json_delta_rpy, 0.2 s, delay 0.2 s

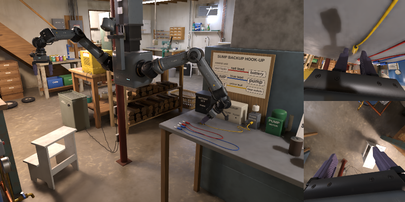R 581 -264 358, 5 4 -100, 69 -72 0, 94. L -94 621 30, 15 -63 -77, 98 22 0, 33. Base. Camera 1192 1329 653, -70 -65 -31, -68 73 -1

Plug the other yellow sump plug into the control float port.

{"left": {"position": {"x": 0.5, "y": -0.2, "z": -1.5}}}
